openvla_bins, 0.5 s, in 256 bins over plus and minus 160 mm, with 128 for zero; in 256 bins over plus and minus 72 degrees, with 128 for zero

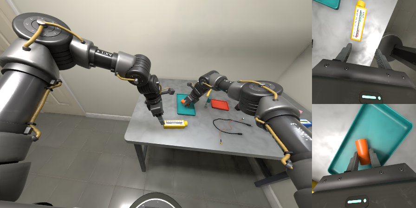R 233 -3 807, -25 48 84, 78 -42 46, 31. L 33 68 557, 31 70 64, 1 67 -74, 69. Base. Camera 561, 0 -74 -67

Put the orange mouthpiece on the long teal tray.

128 128 128 128 128 128 120 128 128 128 128 128 128 161 128 128 128
